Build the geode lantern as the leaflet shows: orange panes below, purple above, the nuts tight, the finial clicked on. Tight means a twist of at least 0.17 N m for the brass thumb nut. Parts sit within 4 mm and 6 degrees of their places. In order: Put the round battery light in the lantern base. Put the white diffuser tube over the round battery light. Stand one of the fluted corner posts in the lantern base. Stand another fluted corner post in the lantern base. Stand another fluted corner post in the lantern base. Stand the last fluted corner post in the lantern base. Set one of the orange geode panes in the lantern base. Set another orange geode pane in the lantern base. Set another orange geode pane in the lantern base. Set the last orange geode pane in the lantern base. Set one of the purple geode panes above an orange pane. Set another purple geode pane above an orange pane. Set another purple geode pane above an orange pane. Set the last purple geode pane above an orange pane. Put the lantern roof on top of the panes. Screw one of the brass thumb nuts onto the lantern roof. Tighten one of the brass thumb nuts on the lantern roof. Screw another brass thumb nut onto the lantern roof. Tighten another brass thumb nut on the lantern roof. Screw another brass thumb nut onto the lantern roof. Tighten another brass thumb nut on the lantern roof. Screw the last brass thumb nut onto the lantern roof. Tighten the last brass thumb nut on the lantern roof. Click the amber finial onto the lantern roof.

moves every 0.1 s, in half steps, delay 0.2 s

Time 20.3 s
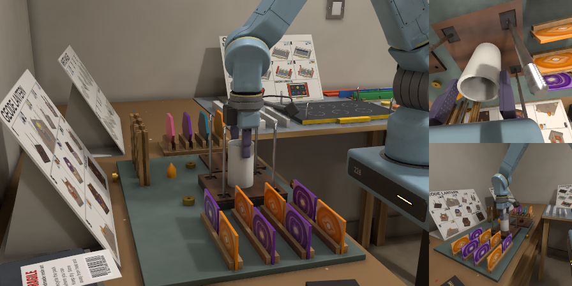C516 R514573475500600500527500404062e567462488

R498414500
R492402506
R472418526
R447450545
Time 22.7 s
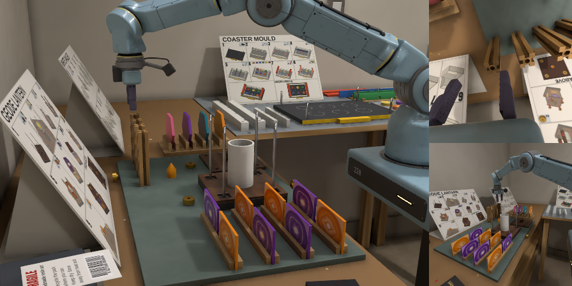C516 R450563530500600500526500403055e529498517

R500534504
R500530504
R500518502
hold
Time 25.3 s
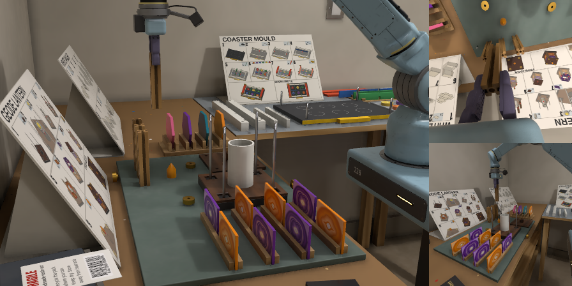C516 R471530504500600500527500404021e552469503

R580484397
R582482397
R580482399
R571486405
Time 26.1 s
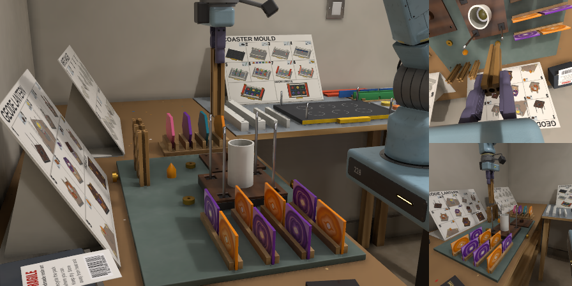C516 R503525465500600500527500404021e578455490

hold
hold
hold
R500506500
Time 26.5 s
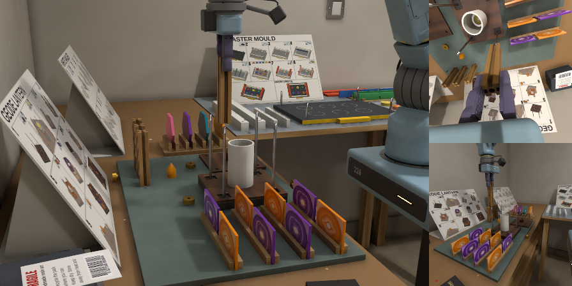C516 R504528464500600500527500404021e578455490

R502512500
R500514500
R500512500
R500508500
hold
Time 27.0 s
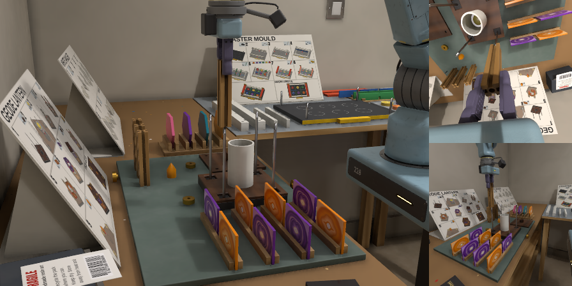C516 R504530464500600500527500404021e577456490

hold
hold
R500524500
R500552500
R500572500
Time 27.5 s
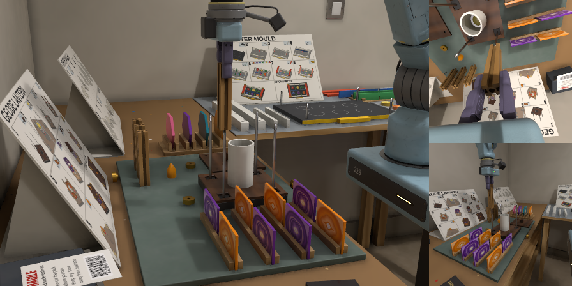C516 R504531464500600500527500404021e577456489

R500576500
R500582502
R500582502
R500576500
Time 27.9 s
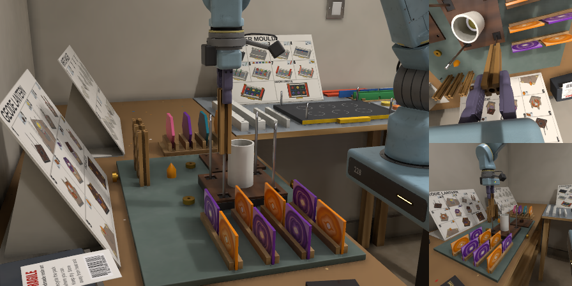C516 R504547463500600500527500404021e571460486

R500568500
R500550500
R502530500
R502512500
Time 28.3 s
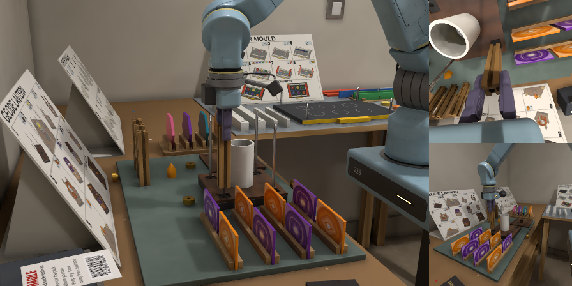C516 R504564464500600500527500404021e566465483

R500504500
hold
hold
R500500500500500500514
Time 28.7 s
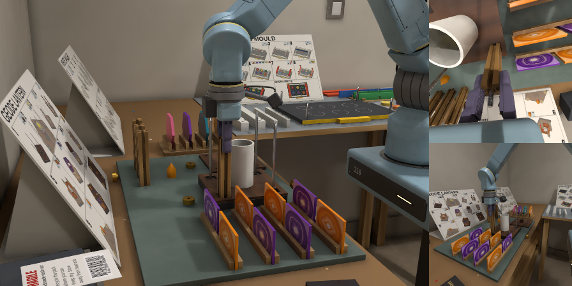C516 R504566464500600500527500404021e565465483

R500500500500500500513
hold
hold
hold
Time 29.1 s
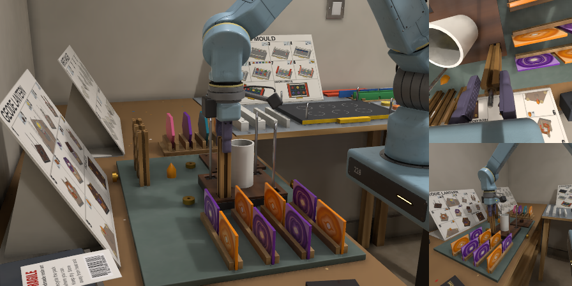C516 R504566464500600500527500404034e565465483

hold
R500474498
R500444496
R502414498
R498400500
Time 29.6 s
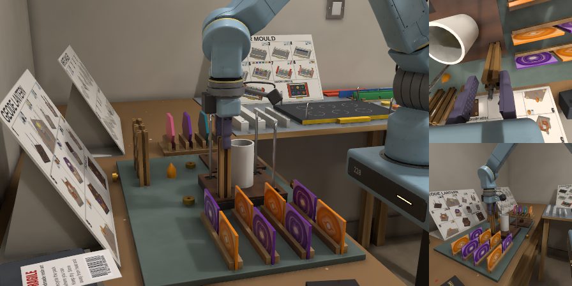C516 R504560463500600500527500404034e567463484

R488406512
R474428528
R449470553e480508514
R431508573500502500500
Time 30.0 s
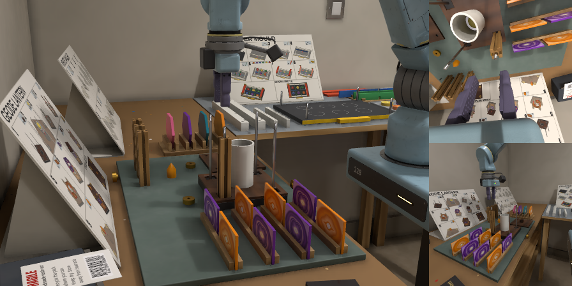C516 R501541466500600500527500404034e573458489

R421530583
R419536587500502500500
R419538589
R417538589500502500500
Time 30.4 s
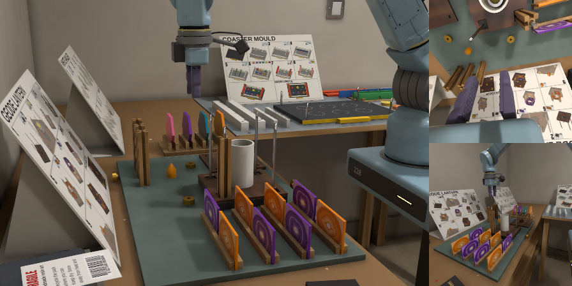C516 R485545483500600500526500403034e560465493

R419536589
R417538589500502502500
R419538585
R425536579500502502500
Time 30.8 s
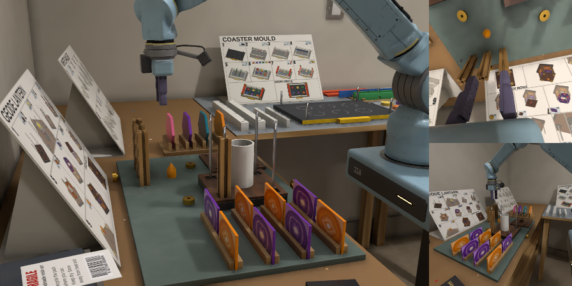C516 R466553503500600500525500403034e544478501

R439528565
R455520545
R478510522
R494504508
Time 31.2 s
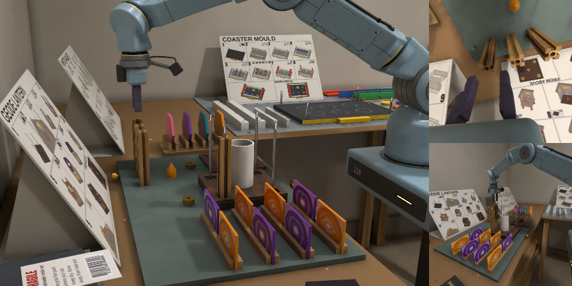C516 R453559517500600500524500403034e532492510

hold
hold
R506516496500498500500
R512530494500494500500
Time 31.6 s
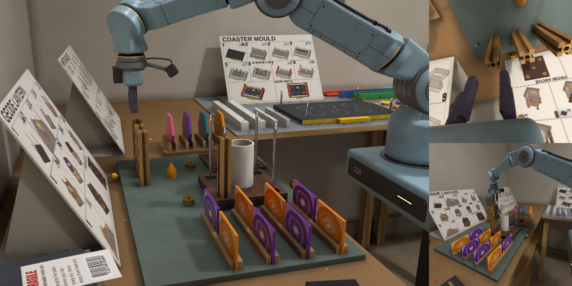C516 R452560518499600500524500403034e532493510

R510536498500494500500
R504534502
R500534504
R500530502
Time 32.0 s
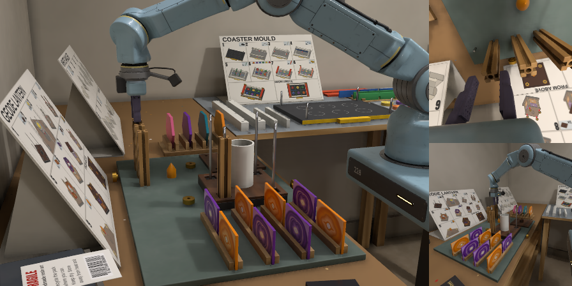C516 R453567517499600500527500404034e532493510

R500518502
hold
hold
hold
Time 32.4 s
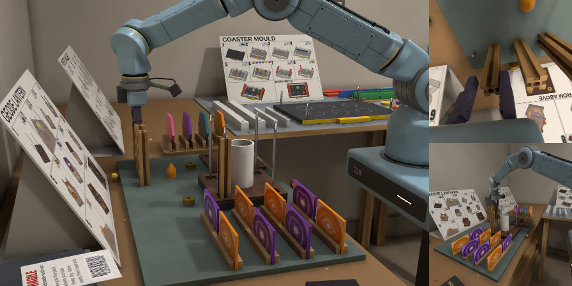C516 R453571518499600500527500404034e531495510

R500500500500500500466
hold
hold
hold
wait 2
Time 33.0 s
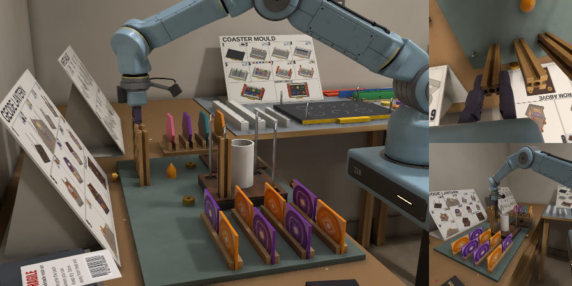C516 R453571518499600500527500404021e531495510

hold
hold
R500472500
R500440500
R500410500
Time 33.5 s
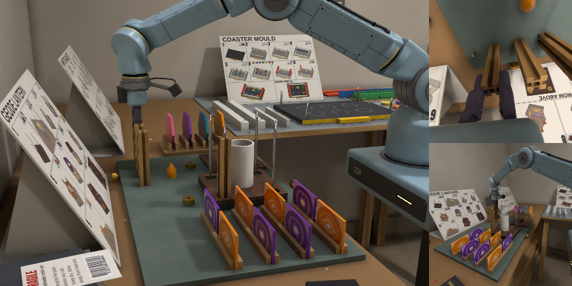C516 R453570518500600500527500404021e531494510

R500394498
R506384496
R516388490
R542410471
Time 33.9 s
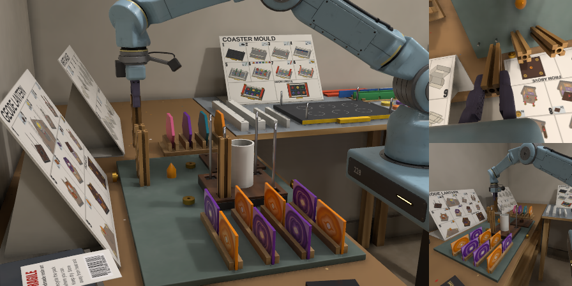C516 R454550518499600500527500404021e535487511

R571436451
R591456437e587412457
R601468432
R605474428
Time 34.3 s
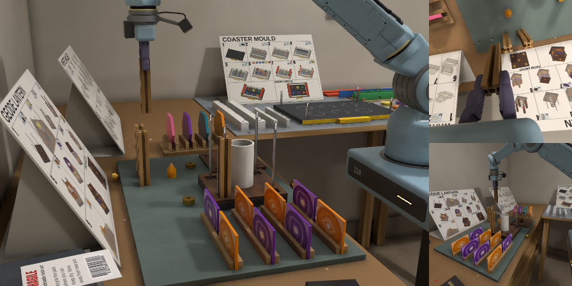C516 R465532510499600500527500404021e549471505

R603476432
R591478437
R575484449
R549504467
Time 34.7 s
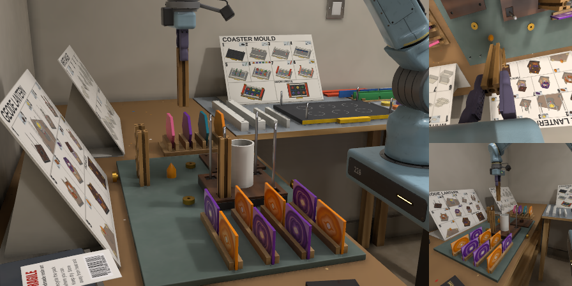C516 R488526495499600500527500404021e570457500

R524520482
R506518494
hold
R500500500
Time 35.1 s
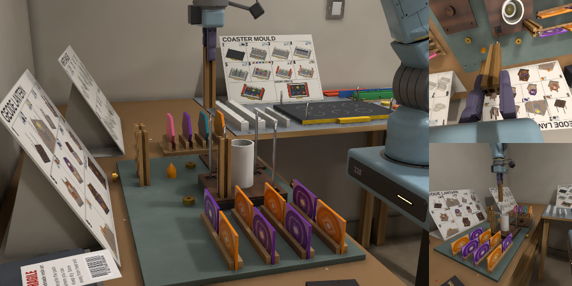C516 R497528489499600500527500404021e575454499

hold
hold
R500506500
R502512500
R502514500
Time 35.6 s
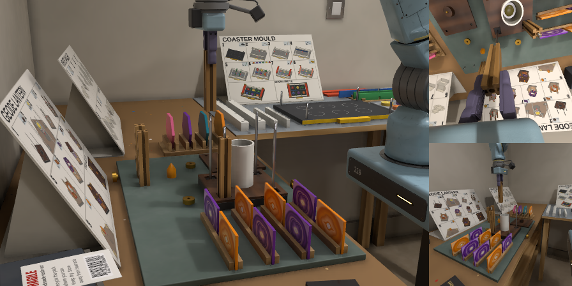C516 R497528489499600500527500404021e575454499

R500512500
R500508500
hold
hold
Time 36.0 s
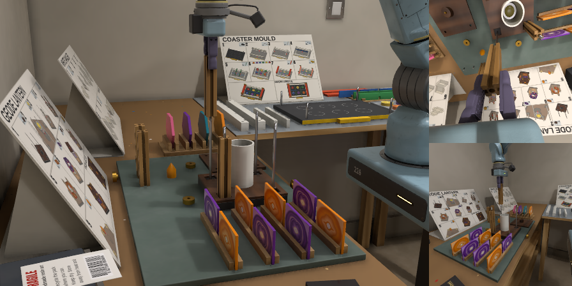C516 R497531489499600500527500404021e574455499

hold
R498524500
R500552500
R500572500
R500578500
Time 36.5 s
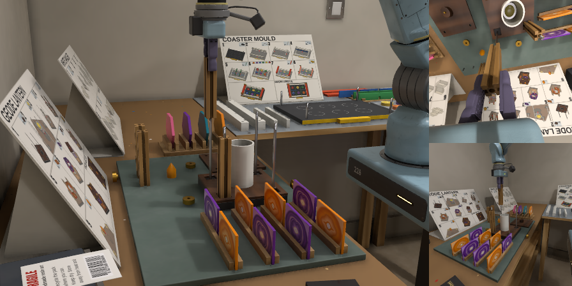C516 R497535489499600500527500404021e573456498

R500580500
R502582500
R502578500
R500570500
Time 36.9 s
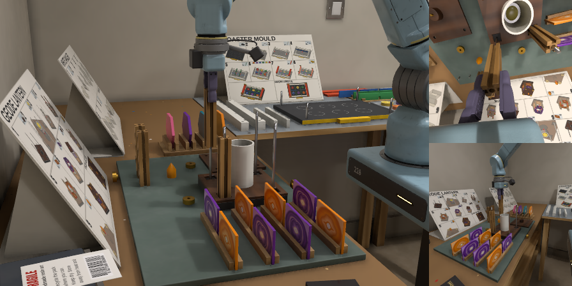C516 R497552489500600500527500404021e566460496

R500550500
R500530500
R500512500
hold
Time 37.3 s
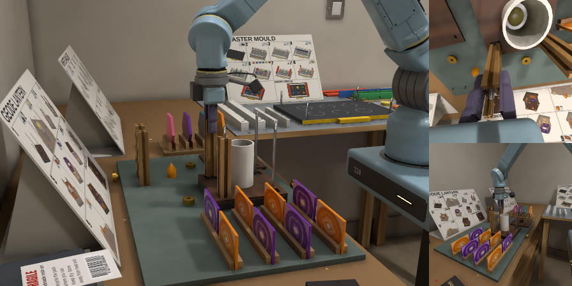C516 R497565489500600500527500404021e561464494

hold
R500500500500500500515
R500500500500500500513
hold
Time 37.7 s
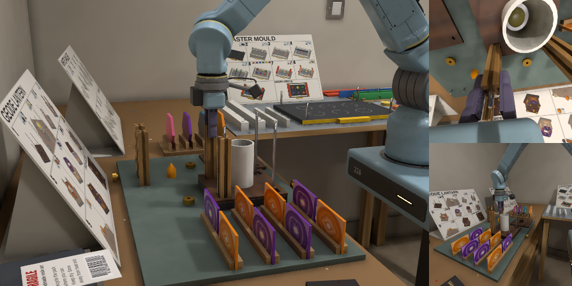C516 R497566489499600500527500404022e560464494

hold
hold
hold
R500474498
R500446496
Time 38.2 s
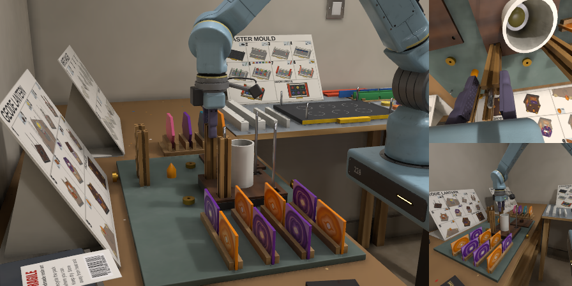C516 R497566489499600500527500404034e560464494

R500416498
R494404502
R474420512
R450454521
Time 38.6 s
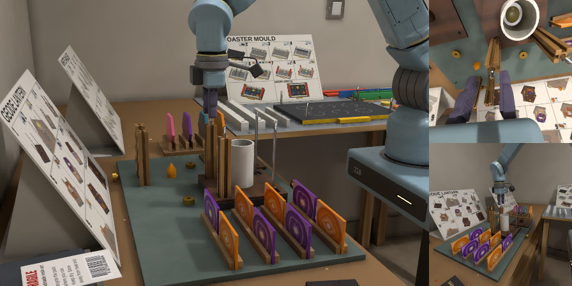C516 R497550488499600500527500404034e568459497

R420496531500502498500
R401524539500504500500e418562501
R389540542e406576505
R391542542500502500500
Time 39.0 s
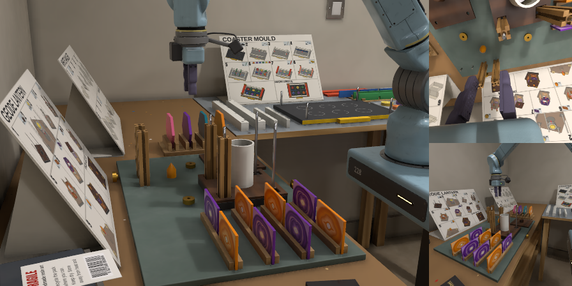C516 R481546495500600500525500403034e557466498

R397540542
R411538537500502500500
R440540525500502502500
R470538512
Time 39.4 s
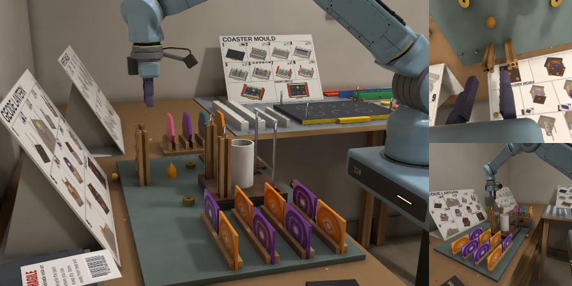C516 R459554503500600500524500403034e538485502

R488522504
R496508500
hold
hold
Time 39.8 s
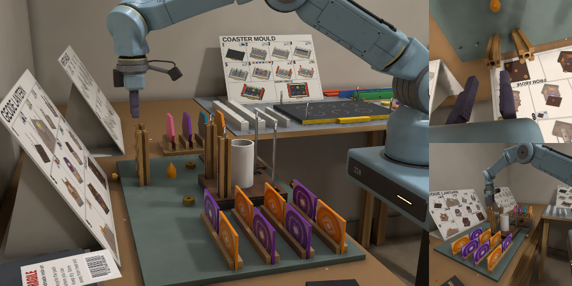C516 R455560505499600500524500403034e534490503

R508516498500498500500
R516530496500494500500
R512536498
R504534502500498500500
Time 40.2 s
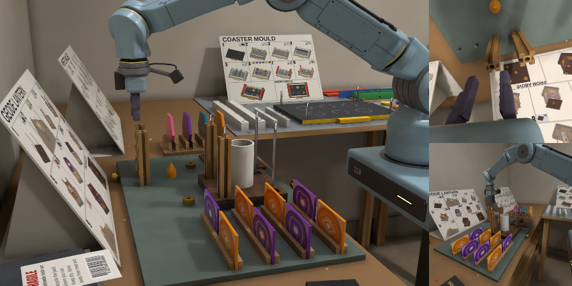C516 R456563504499600500526500403034e535489502

R500536504
R500530504
R500518502
hold
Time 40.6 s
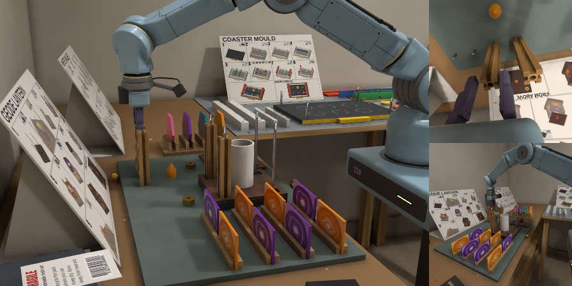C516 R457570505499600500527500404034e533491503

R500500500
hold
R500500500500500500466
hold
hold
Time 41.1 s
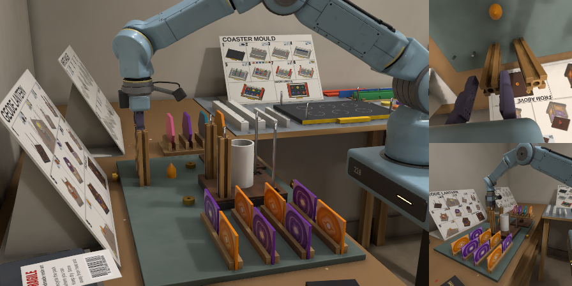C516 R457571505499600500527500404032e533492503

hold
hold
hold
hold
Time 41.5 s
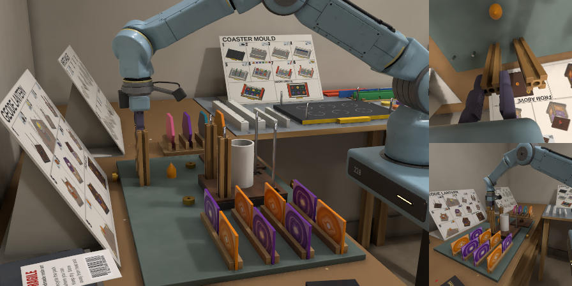C516 R457571505499600500527500404021e533492503

hold
R500470500
R500436500
R500404500
R500388500
R500376500
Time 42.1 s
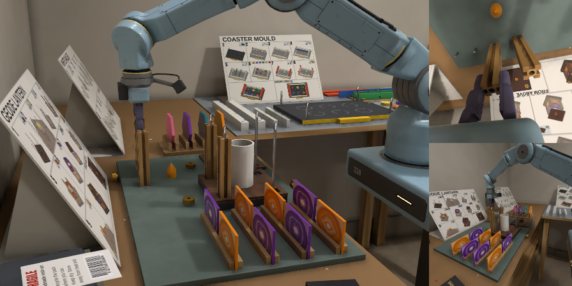C516 R457562505499600500527500404021e536487503

R506380498
R524396488
R550418475
R575448461
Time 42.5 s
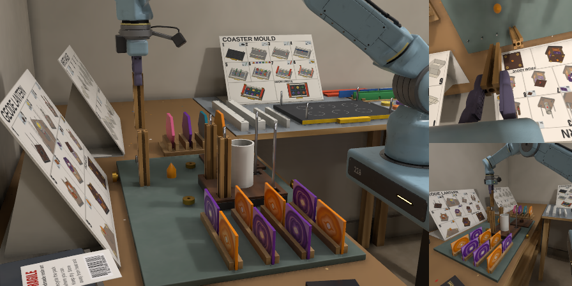C516 R458536505499600500526500404021e541480504

R589478455
R599492451
R611494446
R619494442
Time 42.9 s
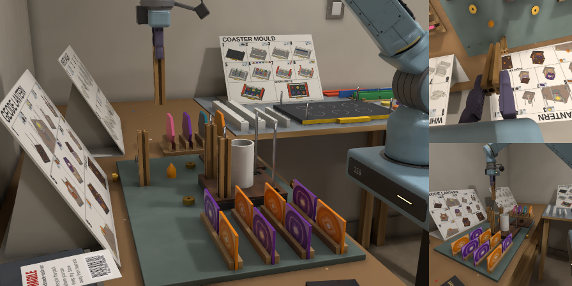C516 R475526496499600500527500404021e559464500

R621494440
R619494440
R619494440
R615494444
